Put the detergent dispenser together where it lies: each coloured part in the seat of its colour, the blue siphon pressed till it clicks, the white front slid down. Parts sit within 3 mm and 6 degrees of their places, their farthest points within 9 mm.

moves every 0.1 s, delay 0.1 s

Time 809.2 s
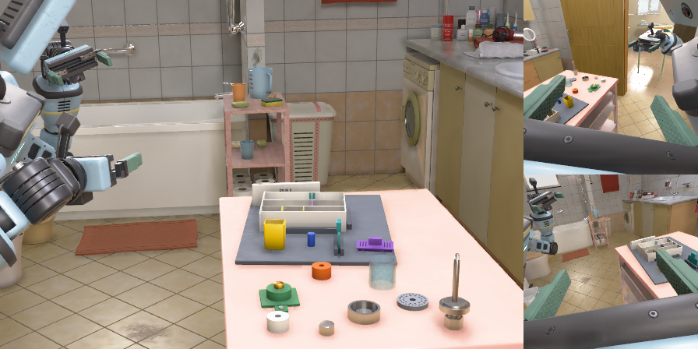C516 R434578554521507597597491479110e362610469 L400559682551507414417527452110e356631744

hold
B504499500
B516496500
B531492500
B544489500
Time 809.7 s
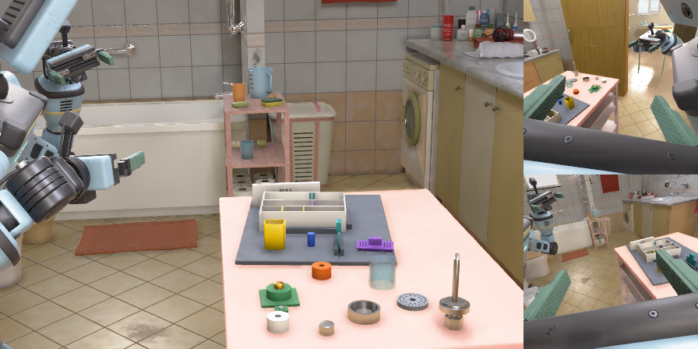C516 R437577554521507597597490479110e365610469 L402559682551507414417528452110e359631743

B553487500
B556487500
B553487500
B546489500
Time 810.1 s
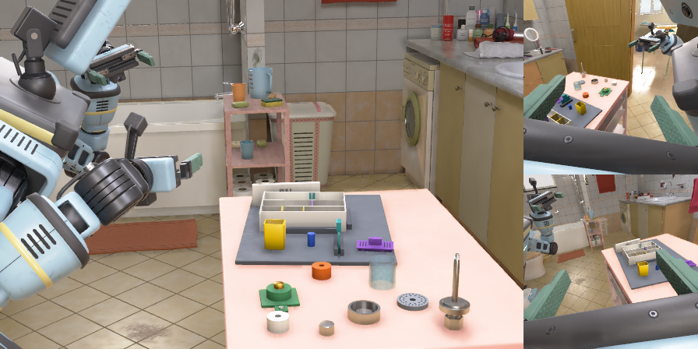C516 R462578552521507597597491479110e387610467 L427560680551507414417527452110e381631741

B535491500
B520495500
hold
hold
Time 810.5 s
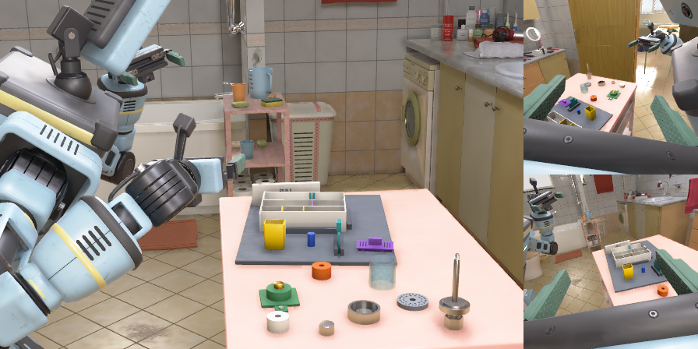C516 R477578550521507597597491479110e403610465 L442560678551507414416527452110e397631740

hold
hold
hold
hold
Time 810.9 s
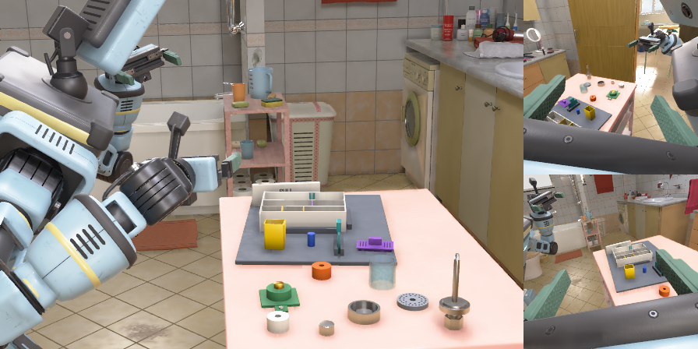C516 R475578550521507597597491479110e403610465 L440559678551507414417527452110e397631740

hold
hold
hold
L508506495501500500460
L516513490503500501460
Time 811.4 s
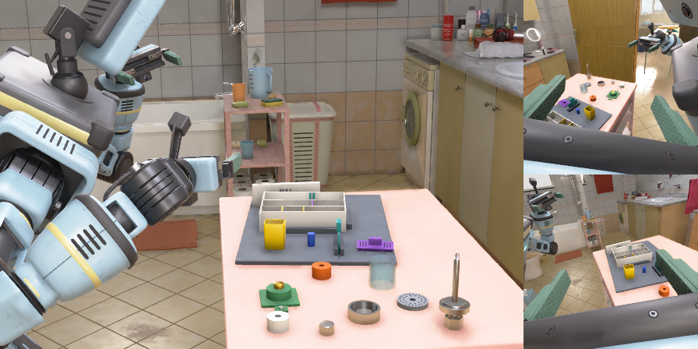C516 R475578550521507597597491479110e403610465 L440559678551507414417527452110e397631740

L524521484508501503460
L529526481514501505460
L531528479516501505464
L531528480517501505500
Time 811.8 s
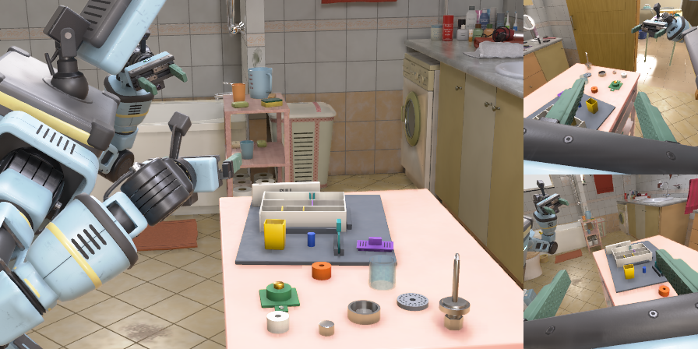C516 R475578550521507597597491479110e403610465 L450568672550519415415529456057e397627742

L530527481516501505500e518467510
L529526483516501505500e538483498
L530526481516501506500e552492488
L533527479517501506500e554490484
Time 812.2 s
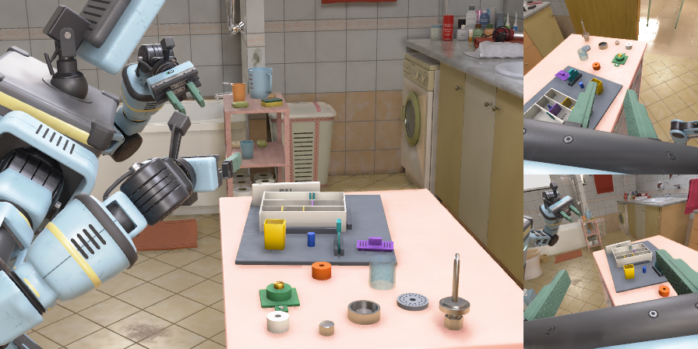C516 R475578550521507597597491479110e403610465 L463580664546543422412532465036e405615746

L534528478518502506500e553489480
L534529478519503507500e550486478
L534530478519503507500e546485476
L534530478518502507500
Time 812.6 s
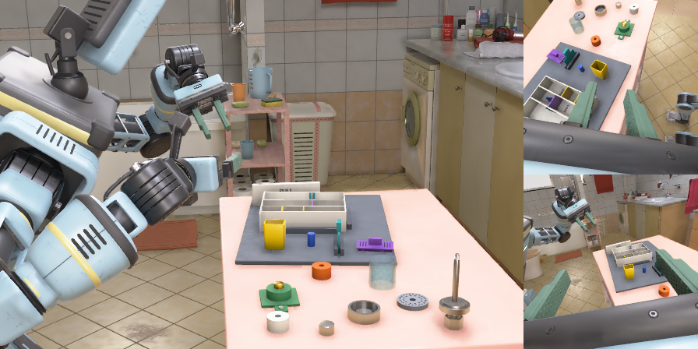C516 R475578550521507597597491479110e403610465 L478592655538566435408530477036e428610737

L534530478518503507500
L534529478518503507500
L535530478518503507500
L535530478517504507500
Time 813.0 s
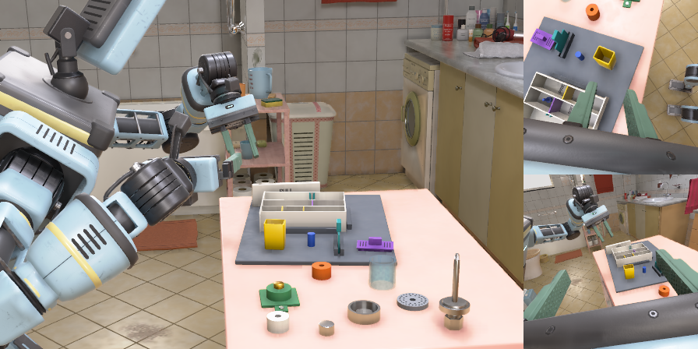C516 R475578550521508597597491479110e403610465 L493605646527585454404524488036e446605723

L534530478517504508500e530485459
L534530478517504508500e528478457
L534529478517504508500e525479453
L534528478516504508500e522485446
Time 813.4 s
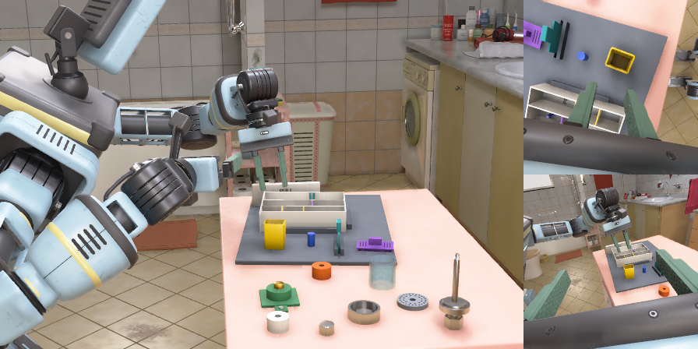C516 R475578550521508597597491479110e403610465 L508619636514596476401514499036e460599706

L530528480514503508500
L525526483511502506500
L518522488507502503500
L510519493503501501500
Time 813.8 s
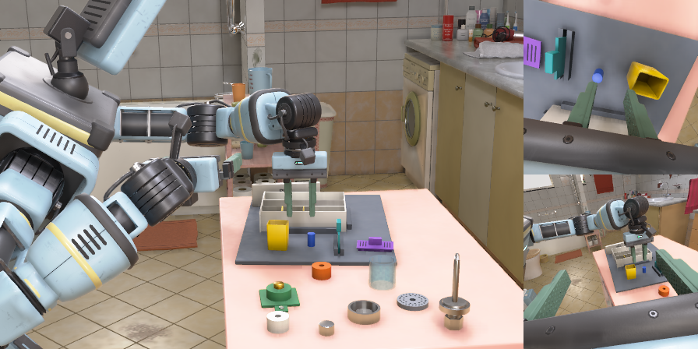C516 R475578550521507597597491479110e403610465 L521631628501600497400501506036e467594683

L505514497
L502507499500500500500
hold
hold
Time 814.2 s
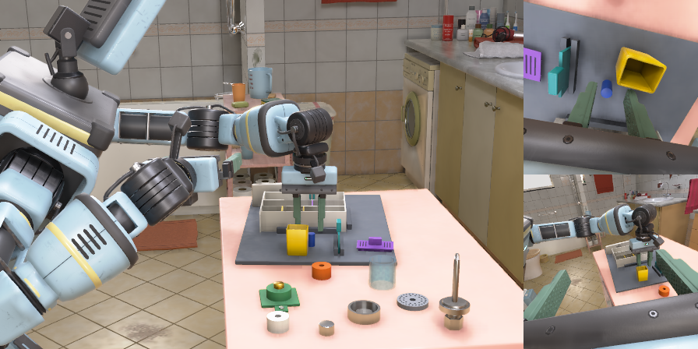C516 R475578550521507597597491479110e403610465 L524636627500600500400500507036e468595677

hold
L502500504
L504499508
L503499507
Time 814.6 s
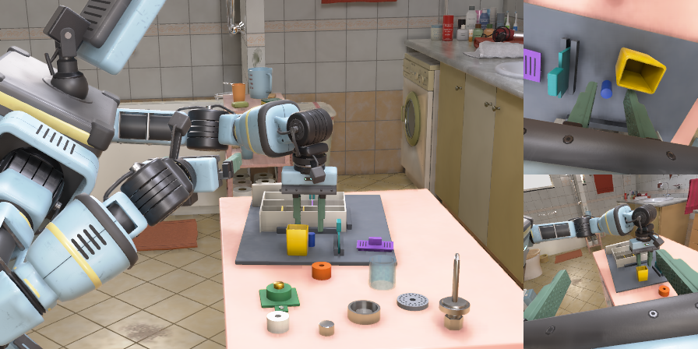C516 R475578550521507597597491479110e403610465 L524636627500600500400500507036e468595678

hold
hold
hold
L501506499
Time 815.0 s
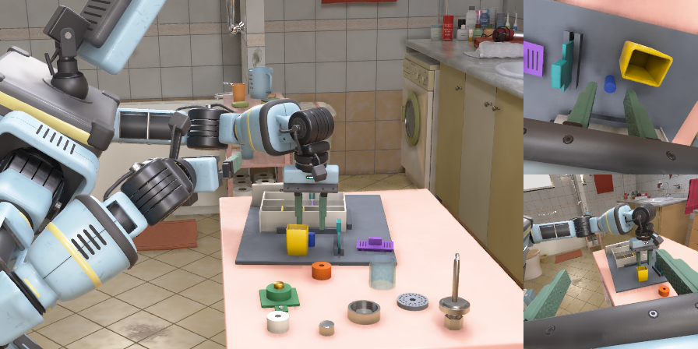C516 R475578550521507597597491479110e403610465 L524636629500600500400500507036e468594679

L501512499
L500514500
L500512500
L500509500
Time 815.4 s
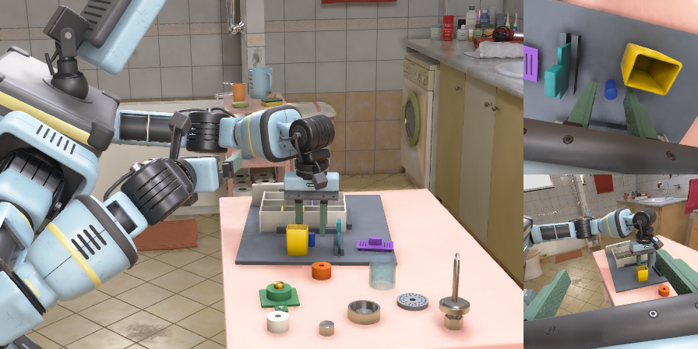C516 R475578550521507597597491479110e403610465 L525641629500600500400500507036e468596678

L500506500
L500503500
hold
hold
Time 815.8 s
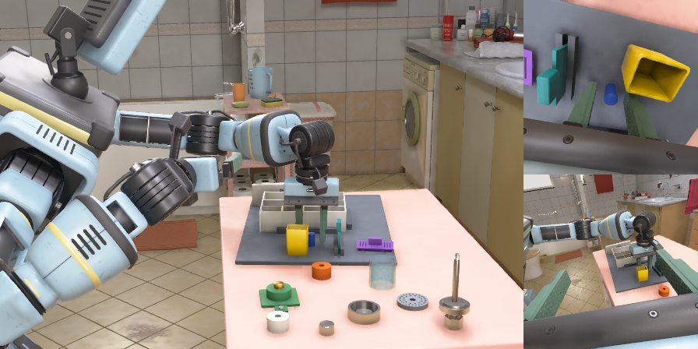C516 R475578550521507597597491479110e403610465 L525643628500600500400500507036e467598678

L500500500500500500471
hold
hold
hold
hold
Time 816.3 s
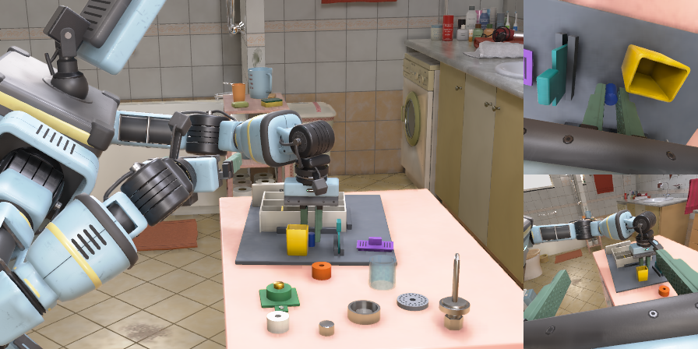C516 R475578550521507597597491479110e403610465 L525643628500600500400500507015e467598678

hold
L500498500
L500489500
L501479502
L504468510
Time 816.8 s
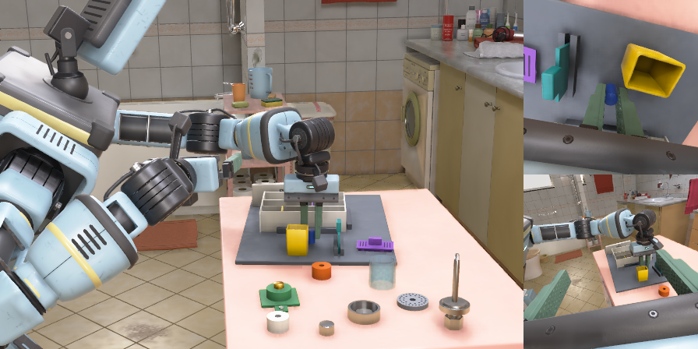C516 R475578550521507597597491479110e403610465 L525640629500600500400500507015e467597678

L507464520
L512471535
L515484545
L517494550
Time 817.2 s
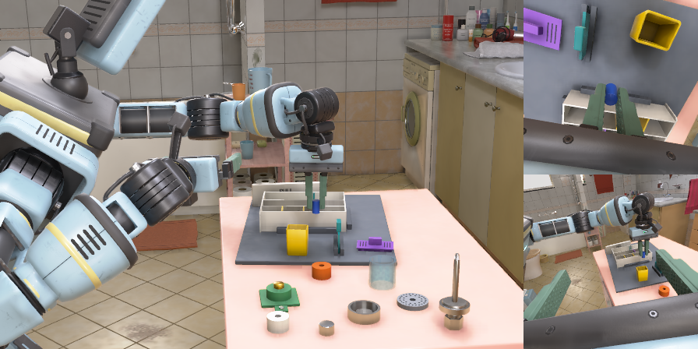C516 R475578550521507597597491479110e403610465 L528627640500600500400500507015e468589682

L516500547
L513508539
L510513528
L505517515
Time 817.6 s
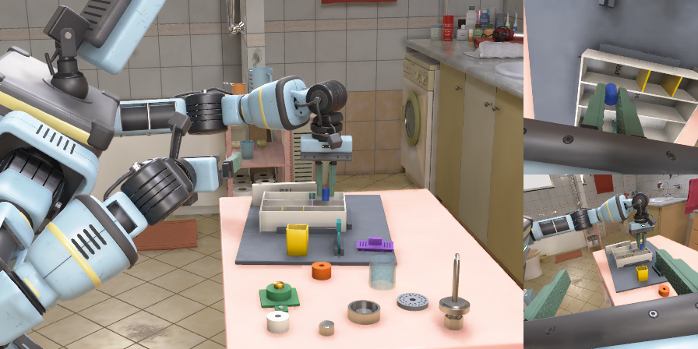C516 R475578550521507597597491479110e403610465 L534628658500600500400500507015e466588689

L501516505
L500510500
hold
L500500499
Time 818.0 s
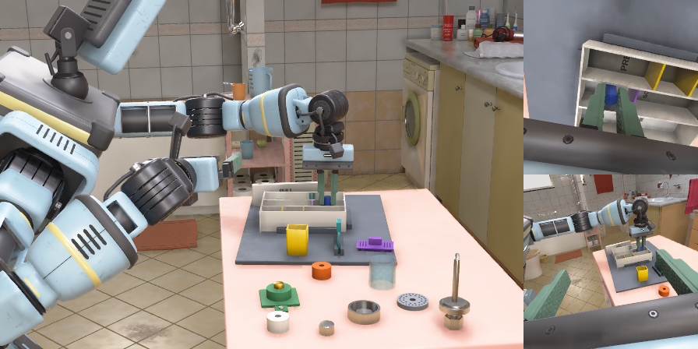C516 R475578550521507597597491479110e403610465 L535633661500600500400500507015e466590691

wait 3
L500500501
L501501503
L502502505
L502502505
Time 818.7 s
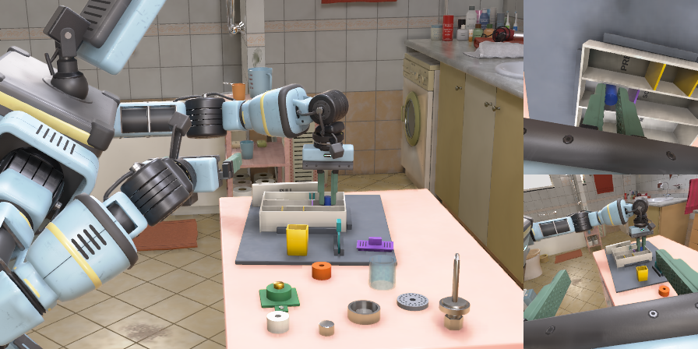C516 R475578550521507597597491479110e403610465 L535633661500600500400500507015e466590691

L501502505
L501503503
L501504501
L500505500
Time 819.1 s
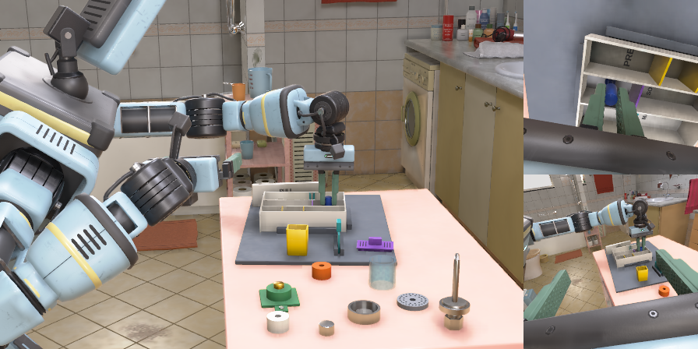C516 R475578550521507597597491479110e403610465 L536634663500600500400500507015e466591691

L500506500
L500506500
L500505500
L500505500
